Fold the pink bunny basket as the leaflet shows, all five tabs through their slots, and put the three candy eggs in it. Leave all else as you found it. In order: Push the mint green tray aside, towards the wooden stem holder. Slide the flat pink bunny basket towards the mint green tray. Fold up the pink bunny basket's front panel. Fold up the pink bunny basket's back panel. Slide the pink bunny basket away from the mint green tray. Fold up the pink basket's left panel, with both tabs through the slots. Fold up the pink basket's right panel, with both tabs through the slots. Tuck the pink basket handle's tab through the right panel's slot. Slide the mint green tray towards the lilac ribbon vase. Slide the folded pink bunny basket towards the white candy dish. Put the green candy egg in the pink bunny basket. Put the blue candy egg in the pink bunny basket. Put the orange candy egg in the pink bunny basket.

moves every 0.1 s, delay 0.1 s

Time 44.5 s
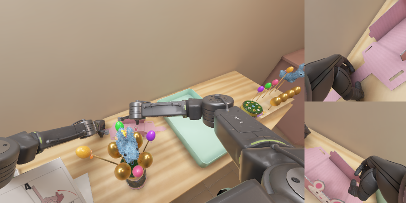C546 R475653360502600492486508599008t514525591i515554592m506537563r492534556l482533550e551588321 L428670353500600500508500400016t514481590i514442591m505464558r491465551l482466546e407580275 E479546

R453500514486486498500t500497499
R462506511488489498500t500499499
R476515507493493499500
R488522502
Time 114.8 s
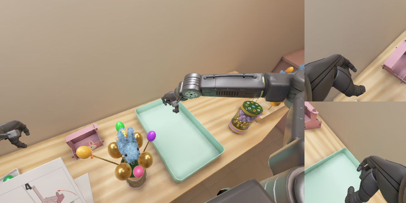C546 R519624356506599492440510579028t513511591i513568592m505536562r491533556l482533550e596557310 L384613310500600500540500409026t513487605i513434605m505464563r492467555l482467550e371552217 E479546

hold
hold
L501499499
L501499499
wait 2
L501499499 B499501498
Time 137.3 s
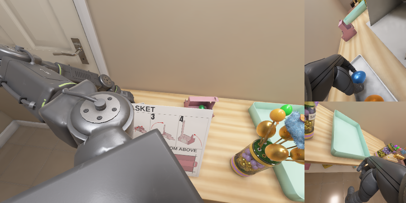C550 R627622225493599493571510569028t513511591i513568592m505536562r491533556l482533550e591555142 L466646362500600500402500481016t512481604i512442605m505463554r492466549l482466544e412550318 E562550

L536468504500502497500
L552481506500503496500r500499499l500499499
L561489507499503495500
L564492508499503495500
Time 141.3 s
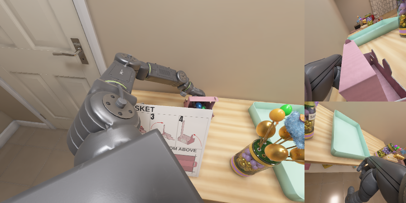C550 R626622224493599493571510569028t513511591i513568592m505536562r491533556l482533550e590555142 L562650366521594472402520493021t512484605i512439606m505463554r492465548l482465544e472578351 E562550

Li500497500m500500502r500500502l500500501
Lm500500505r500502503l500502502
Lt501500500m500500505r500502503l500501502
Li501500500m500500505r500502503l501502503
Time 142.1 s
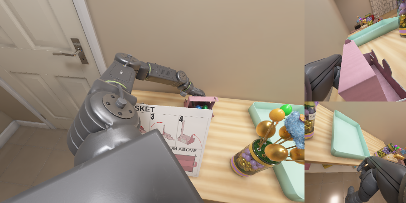C550 R626622224493599493571510569028t513511591i513568592m505536562r491533556l482533550e590555142 L562650366521594472402520493024t513486605i513436606m505464562r492467553l483468548e472578351 E562550

Lr500499501l500500501
Ll500500501
Lr500499501l500500501
hold
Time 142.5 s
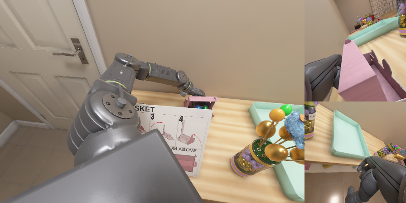C550 R626622224493599493571510569028t513511591i513568592m505536562r491533556l482533550e590555142 L562650366521594472402520493024t513486605i513436606m505464562r492466555l482468549e472578351 E562550

L499490501502500500500
L500475504505500500500l500499501
L500462508510500500500
L500457512515500500500
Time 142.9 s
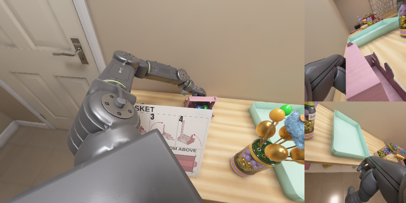C550 R626622224493599493571510569028t513511591i513568592m505536562r491533556l482533550e590555142 L562646367521595476402520494024t513486605i513436606m505464562r492466555l482467550e471576351 E562550

L492458514517500500500
L480460515516500500500
L462469512512500500500
L446482507
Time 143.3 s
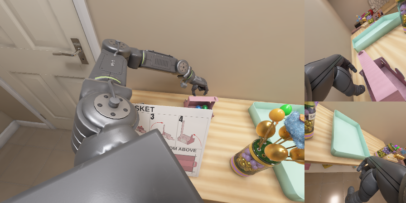C550 R626623224493599493571510569028t513511591i513568592m505536562r491533556l482533550e590555142 L559632373521598493402520497024t513486605i513436606m505464562r492466555l482467550e465567353 E562550

L435492504
L431497502
L429500498500499501500t500501500i500499500
L430503494500498503500e457475481
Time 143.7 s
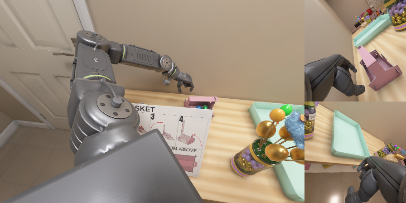C550 R627622224493599493571510569028t513511591i513568592m505536562r491533556l482533550e591555142 L538629374521598497402521498024t513486605i513436606m505464562r492466555l482467550e449559349 E562550

L430506490500497504500e458478478
L430508487499496505500e462480476
L430508486499496505500e462483473
L430509486499496506500e462488470
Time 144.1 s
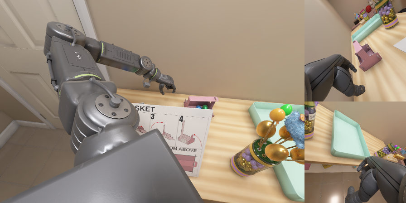C550 R627622224493599493571510569028t513511591i513568592m505536562r491533556l482533550e591555142 L515631371517599498402517494025t513487605i513435606m505464562r492466555l482467550e435550342 E562550

L431508486500496506500e460494465
L431509486500496506500e463496464
L431509486500496505500e467495464
L431508486499496505500e469497462
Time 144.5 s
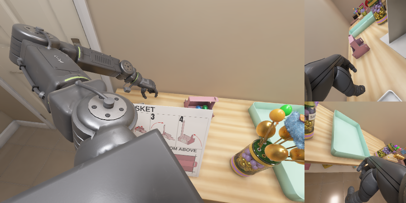C550 R627623225493599493571510569028t513511591i513568592m505536562r491533556l482533550e591555142 L489635367510600500401510489025t513487605i513435606m505464562r492466555l482467550e419547328 E562550

L431508486500496505500e470500459
L431508486500496506500e473501459
L431508486500496506500e478500462
L431508486500496506500
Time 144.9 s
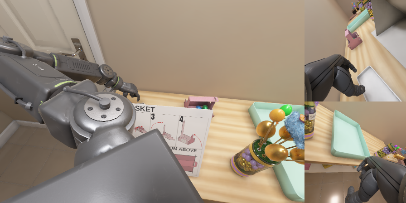C550 R627623225493599493571510569028t513511591i513568592m505536562r491533556l482533550e591555142 L469637363505600500401505485025t513487605i513435606m505464562r492466555l482467550e412547318 E562550

L445506488500497505500
L467503492
hold
L496501499
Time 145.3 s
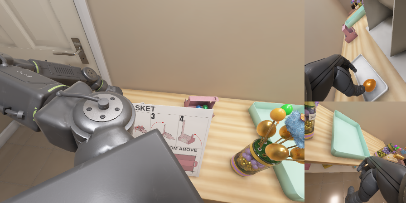C550 R627622225493599493571510569028t513511591i513568592m505536562r491533556l482533550e591555143 L453638360500600500402500481025t513487605i513435606m505464562r492466555l482467550e407547307 E562550

L499500500
hold
L500502500
L500514500
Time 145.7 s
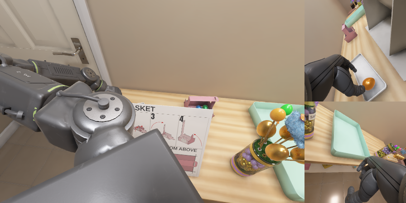C550 R627622225493599493571510569028t513511591i513568592m505536562r491533556l482533550e591555142 L452639360500600500402500481025t513487605i513435606m505464562r492466555l482467550e406547307 E562550

L500525501
L500530501
L500529501
L500526500
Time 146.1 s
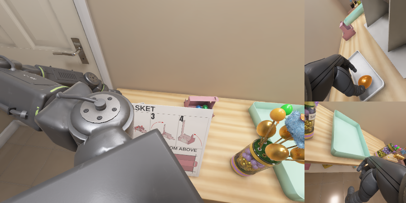C550 R627622225493599493571510569028t513511591i513568592m505536562r491533556l482533550e591555142 L452646360500600500402500481025t513487605i513435606m505464562r492466555l482467550e407552309 E562550

L500522499
L500515499
hold
hold
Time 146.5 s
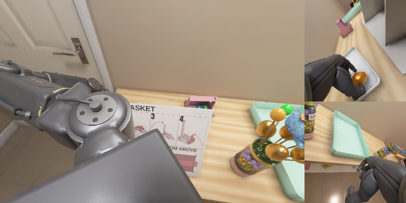C550 R627622225493599493571510569028t513511591i513568592m505536562r491533556l482533550e591555142 L453653360500600500402500481025t513487605i513435606m505464562r492466555l482467550e408558310 E562550

Lt500496500i500504500
Lt500495500i500505500
Lt500495500i500506500
Lt500495500i500506500
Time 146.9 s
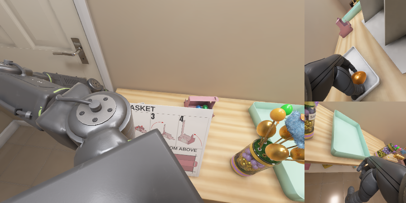C550 R627622225493599493571510569028t513511591i513568592m505536562r491533556l482533550e591555142 L453654360500600500402500481019t513483605i513439606m505464562r492466555l482467550e408558311 E562550

Lt500496500i500506500
Lt500497499i500504499
Lt501493498i501508498m500500498r500500498l500500498
Lm500500497
Lt500491498i501508498r500500497
Lm500500497l501500498
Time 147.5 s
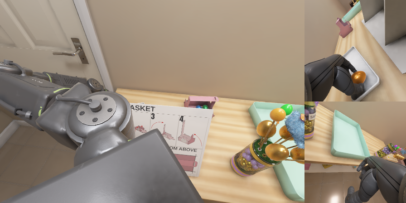C550 R627622225493599493571510569028t513511591i513568592m505536562r491533556l482533550e591555142 L453654360500600500402500481016t513482604i513442605m505464560r492466553l482467548e408558311 E562550

Lt500491499r500500498
Lt501492499m500500497r500500498l501500498
hold
Lm500500498r500500498l500500498
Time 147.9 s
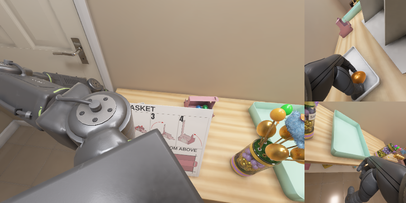C550 R627622225493599493571510569028t513511591i513568592m505536562r491533556l482533550e591555142 L453654360500600500402500481016t513482604i513442605m506464557r492466551l483467546e408558311 E562550

hold
L499492499
L498481499m500499499r499499499l500499499
Re500500499 L500467499e497475495
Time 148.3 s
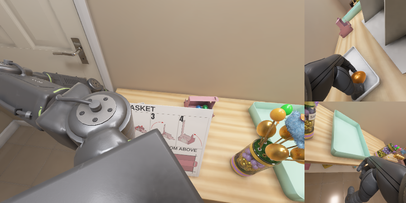C550 R627622225493599493571510569028t513511591i513568592m505536562r491533556l482533550e591555142 L453653360500600500402500481016t513482604i513442605m506464555r492466549l482467545e408558310 E562550

L505456500500500499500e498466494
L520459502500501498500e502471502
L539471505500502497500
L554483507499503497500
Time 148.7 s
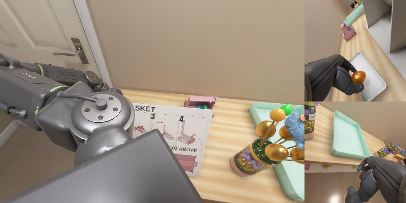C550 R627622225493599493571510569028t513511591i513568592m505536562r491533556l482533550e591556143 L454642360500600500402500481017t513482604i513442605m506463554r491465549l482466544e407549309 E562550

L562490509499503496500
L565493509500503496500
L566493508500503495500
L566493507500503495500
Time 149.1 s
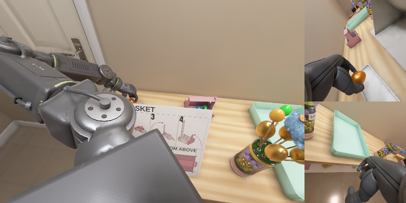C550 R627623225493599493571510569028t513511591i513568592m505536562r491533556l482533550e591556142 L473637363504600499401504485017t513482604i513442605m506463554r491465549l482466544e412547319 E562550

L565493507500503495500
L565493508500503495500
L565493508500503495500
L565492508500503495500
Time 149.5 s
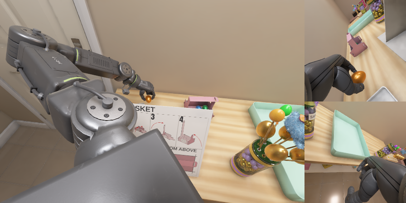C550 R627623225493599493571510569028t513511591i513568592m505536562r491533556l482533550e591556142 L495635366509600499401508488017t513482604i513442605m506463554r491465549l482466544e422548331 E562550

L565492508500503496500
L565492508500503496500
L565493508501503496500
L565493508501503495500
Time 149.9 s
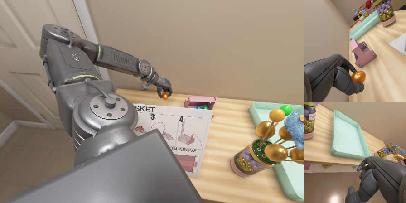C550 R627623225493599493571510569028t513511591i513568592m505536562r491533556l482533550e591556142 L517633369513599498401513492017t513482604i513442605m506463554r491465549l482466544e434552342 E562550

L565493507500503495500
L565492508500503495500
L564492508500503496500
L551494506501502497500
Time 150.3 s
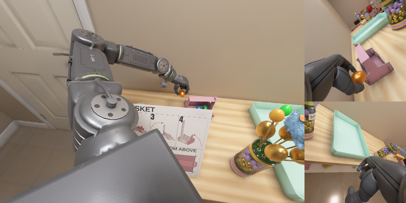C550 R627623224493599493571510569028t513511591i513568592m505536562r491533556l482533550e591556142 L542631373518598496402518496017t513482604i513442605m506463554r491465549l482466544e452560350 E562550

L531495503
hold
L502498500500500499500
hold
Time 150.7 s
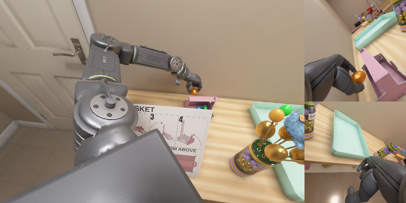C550 R626623224493599493571510569028t513511591i513568592m505536562r491533556l482533550e590556142 L552630374520598497402520497017t513482604i513442605m506463554r491465549l482466544e457562352 E562550

hold
hold
L505510495498500500500
L510520491494500499500
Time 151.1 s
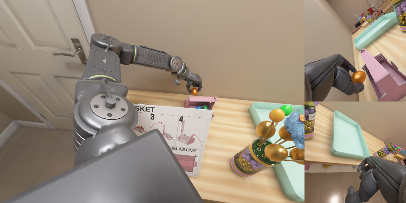C550 R626623224493599493571510569028t513511591i513568592m505536562r491533556l482533550e590556142 L553630374521598496402520497017t513482604i513442605m506463554r491465549l482466544e458562352 E562550

L509529487489501499500
L505533485486500499500
L501533486485500500500
L500532488487500500500
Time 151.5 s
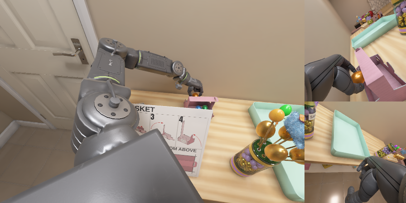C550 R626623224493599493571510569028t513511591i513568592m505536562r491533556l482533550e590556142 L555639370521596484402521495017t513482604i513442605m506463554r491465549l482466544e463568352 E562550

L499529492490500500500
L499526494494500500500t500493499i501506499
L499518496497500500500t500498500i500502500
Lt500501500i500499500
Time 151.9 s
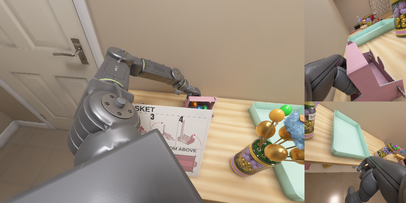C550 R626623224493599493571510569028t513511591i513568592m505536562r491533556l482533550e590556142 L556648367521594474402520493017t513482605i513442605m506463554r491465549l482466544e467574351 E562550

Lt500501500i500499500e500507498
Lt500502500i500498500
Lt500502500i500498500
Lt500504500i500497500
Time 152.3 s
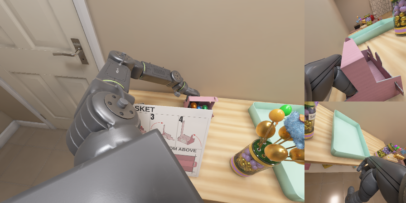C550 R626623224493599493571510569028t513511591i513568592m505536562r491533556l482533550e590556142 L555650367521594473402520493020t513484605i513440606m506463554r491465549l482466544e467576351 E562550

hold
hold
hold
hold
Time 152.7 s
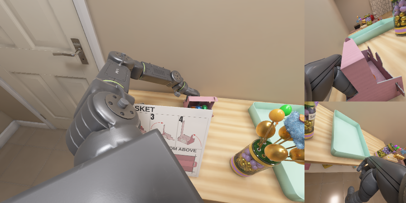C550 R626623224493599493571510569028t513511591i513568592m505536562r491533556l482533550e590556142 L555650367521594473402520493024t513487605i513437606m506463554r491465549l482466544e467576351 E562550

hold
hold
hold
L499485502502500500500
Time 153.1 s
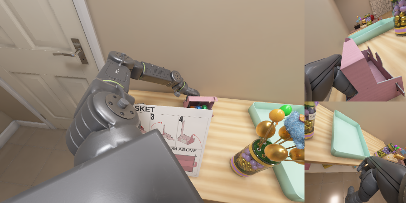C550 R626623224493599493571510569028t513511591i513568592m505536562r491533556l482533550e590556142 L555650367521594473402520493024t513487605i513437606m506463554r491465549l482466544e467576351 E562550

L499471504505500500500
L500460508511500500500t500499500i500499500m500500502r500500502l500500501
L499458511516500500500m500500505r500502503
L496457514517500500500m500500505r500501505l501502503
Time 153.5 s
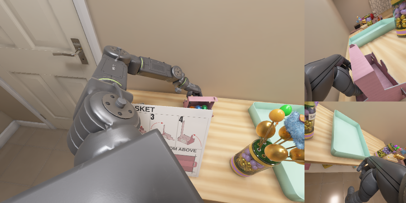C550 R626623224493599493571510569028t513511591i513568592m505536562r491533556l482533550e590556142 L555640370521596483402520495024t513486605i513437606m506463557r491466550l482466545e463569352 E562550

L495457513516500499500t500499500m500500505l501502503
L509458504513500499500r500499503
L527462492509500500500r500500502
L538472474505500500500m500500501l500500501
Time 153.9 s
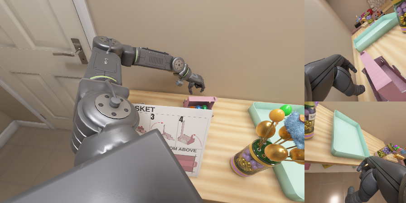C550 R627623224493599493571510569028t513511591i513568592m505536562r491533556l482533550e591556142 L556628373521598497402521498024t513486605i513436606m506463561r492466554l482468548e459564352 E562550

L539484462r500500501l500500501e524497505
L527492467l500500501
hold
L503498492l500499501
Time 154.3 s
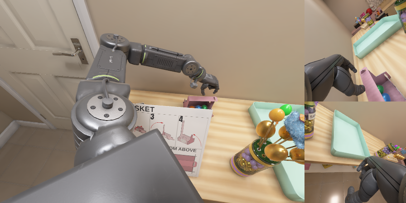C550 R626623224493599493571510569028t513511591i513568592m505536562r491533556l482533550e590555142 L568622363521598500402521499024t513486605i513436606m506463562r492466555l482468549e465562354 E562550

hold
hold
hold
L494503498
L488507498
